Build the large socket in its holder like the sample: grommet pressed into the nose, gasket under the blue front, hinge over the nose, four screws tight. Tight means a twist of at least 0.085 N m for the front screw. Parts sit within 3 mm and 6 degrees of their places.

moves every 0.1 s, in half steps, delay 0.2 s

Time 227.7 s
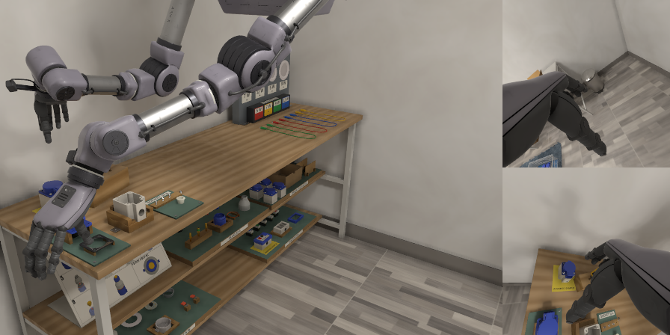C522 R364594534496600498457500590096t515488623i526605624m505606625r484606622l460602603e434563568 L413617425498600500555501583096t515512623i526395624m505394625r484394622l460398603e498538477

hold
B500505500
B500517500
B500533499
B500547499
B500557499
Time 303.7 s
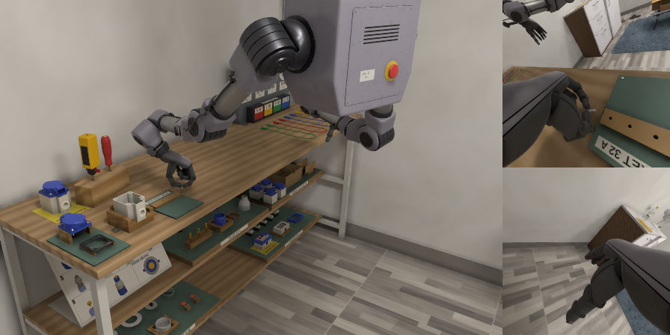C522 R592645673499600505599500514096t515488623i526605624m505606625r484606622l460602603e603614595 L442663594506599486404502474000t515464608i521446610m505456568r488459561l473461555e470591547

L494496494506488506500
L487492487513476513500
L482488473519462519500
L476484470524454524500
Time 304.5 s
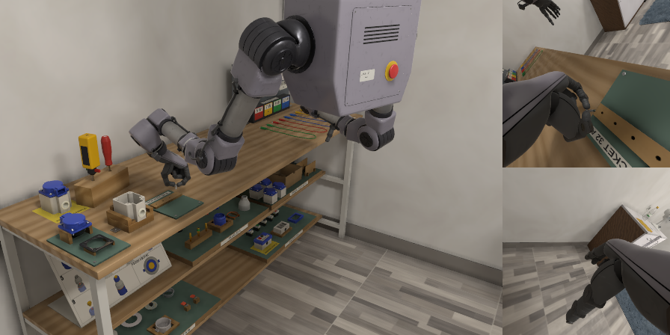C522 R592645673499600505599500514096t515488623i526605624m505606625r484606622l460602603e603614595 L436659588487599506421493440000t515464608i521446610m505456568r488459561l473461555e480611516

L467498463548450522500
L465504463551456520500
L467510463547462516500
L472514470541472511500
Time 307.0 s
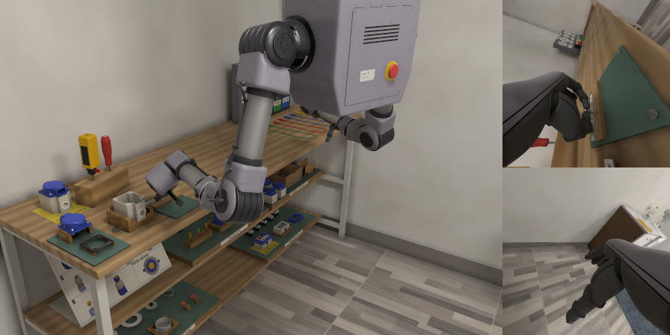C522 R592645673499600505599500514096t515488623i526605624m505606625r484606622l460602603e603614595 L429660572453579540463524410000t515464608i521446610m505456568r488459561l473461555e494614473

L502508502
L500508500
L500508500
L500506500
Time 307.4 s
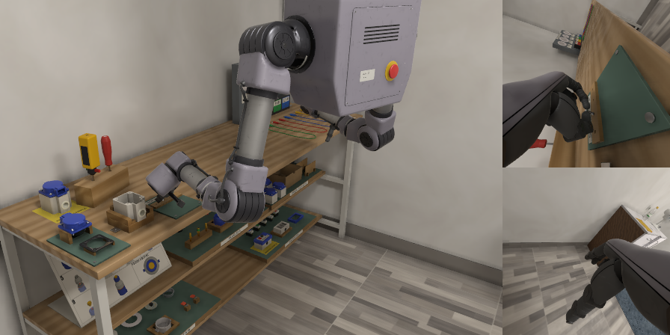C522 R592645673499600505599500514096t515488623i526605624m505606625r484606622l460602603e603614595 L429662573453579540463524410000t515464608i521446610m505456568r488459561l473461555e495615474

hold
hold
Lt500498500i500502499
Lt500499500i500501500
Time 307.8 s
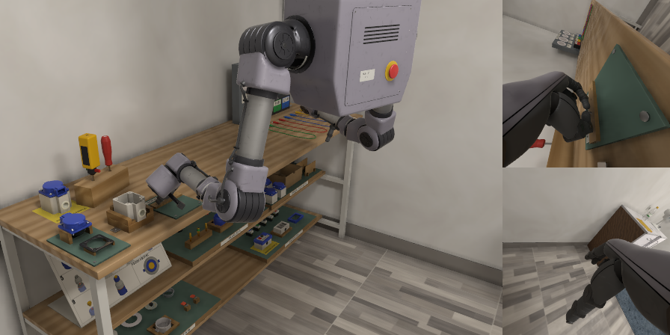C522 R592645673499600505599500514096t515488623i526605624m505606625r484606622l460602603e603614595 L429663573453579540463524410000t515464608i521446610m505456568r488459561l473461555e495615475

Lt500501500i500499500
hold
Lt500502500i500499500
Lt500504500i500495500m500500502r500500502l500500501
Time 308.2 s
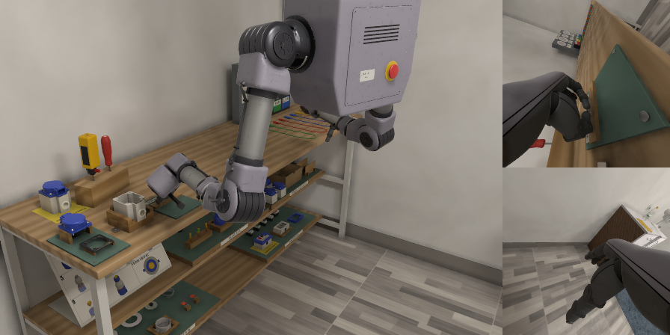C522 R592645673499600505599500514096t515488623i526605624m505606625r484606622l460602603e603614595 L429663573453579540463524410000t515464608i522446610m505456568r488459561l473461555e495615475

Li501495500m500500504r500501503l500501503
Lt501501500m500500504r500501504
Lt501500500m500500503l500501503
Lm500500502r500500502
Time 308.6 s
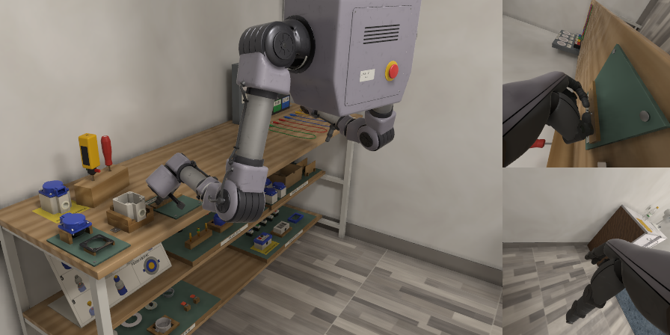C522 R592645673499600505599500514096t515488623i526605624m505606625r484606622l460602603e603614595 L429663573453579540463524410004t515468608i522441610m505457571r489460563l473462557e495615475

L500500500500498498500
L502488496498494494500m500500501
L505476492495490486500
L501478492490478467500
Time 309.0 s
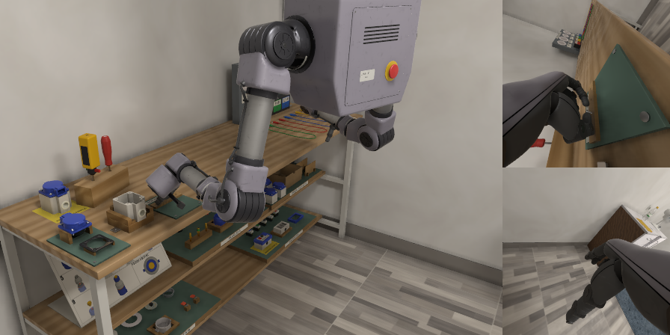C522 R592645673499600505599500514096t515488623i526605624m505606625r484606622l460602603e603614595 L430662573454580539465524410004t515467608i522440610m505457574r489460566l473463559e495615474

L494488494486462451500
L488496497482450444500
L488498497482444444500
L490500497486446453500
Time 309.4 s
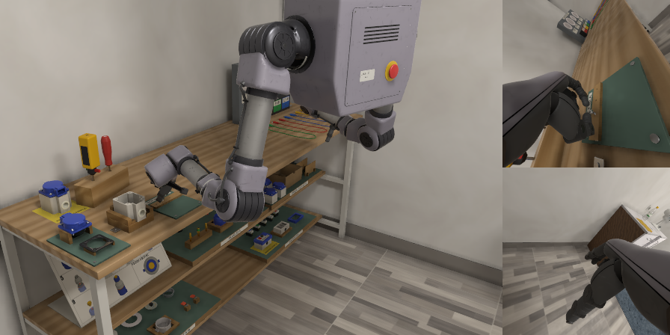C522 R592645673499600505599500514096t515488623i526605624m505606625r484606622l460602603e603614595 L429660571473594523494522403004t516467608i522440610m505457574r489460566l473463559e494615478

L492500497487448461500
L494502498490458471500
L496500500493470481500
L498500498497484490500
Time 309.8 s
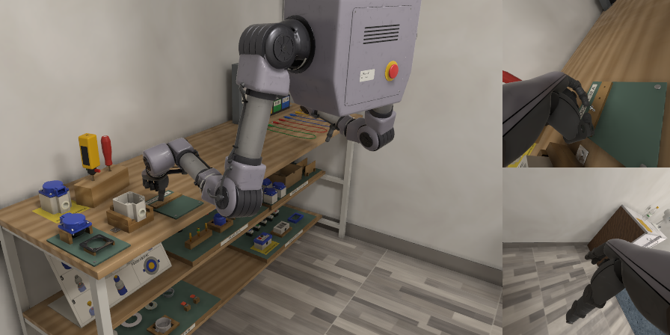C522 R592645673499600505599500514096t515488623i526605624m505606625r484606622l460602603e603614595 L429660570495600509533510406004t516467608i522440610m505457574r489460566l473463559e494617485

L500500500498494496500
hold
L500500500
hold
